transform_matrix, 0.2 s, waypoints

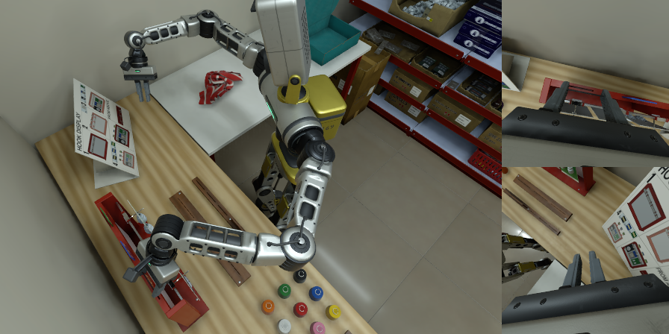R 523 -291 324, 14 48 -87, 96 -28 0, 15. L 579 405 347, 46 20 -87, 41 -91 0, 59. Base. Camera 381 631 1147, -16 -51 -84, -96 29 1
right matrix: 0.242 0.960 0.138 0.523 0.831 -0.279 0.481 -0.291 0.500 -0.001 -0.866 0.324; gripper: 0.015
left matrix: 0.792 0.405 0.456 0.579 0.352 -0.914 0.201 0.405 0.498 0.002 -0.867 0.347; gripper: 0.059
base: 0.000 0.000 0.000

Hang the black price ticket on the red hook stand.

right matrix: 0.242 0.960 0.139 0.523 0.831 -0.279 0.481 -0.291 0.500 -0.001 -0.866 0.324
left matrix: 0.790 0.406 0.460 0.584 0.350 -0.914 0.205 0.413 0.504 0.000 -0.864 0.342; gripper: 0.054
